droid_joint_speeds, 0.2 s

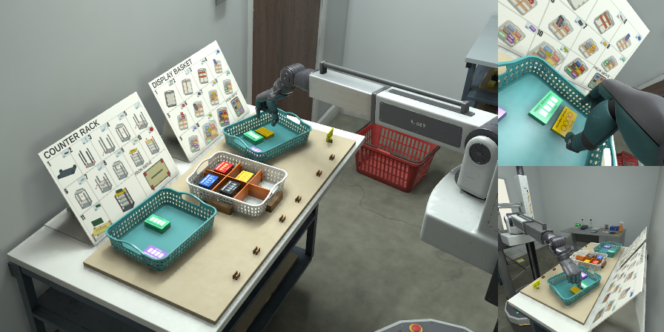R joints 7 84 231 1 -48 -2, 858 -82 84, -2 1 -100, 99 -10 -2, 37, tips 15 9 122, 15 86 123, 6 36 87, -8 31 78, -19 32 70. Torso joints 704. Base. Camera -297 1367 1139, 54 -63 -56, -76 -65 1

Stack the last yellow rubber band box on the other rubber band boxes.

[-0.01, -0.20, 0.014, 0.00, 0.20, 0.00, 0.60, 0.000, 0.000, 0.000, 0.000, 0.000, 0.000, 0.000, 0.000, 0.000, 0.000, 0.000, 0.000, 0.000, 0.000, 0.000, 0.000, 0.000, 0.000, 0.00]
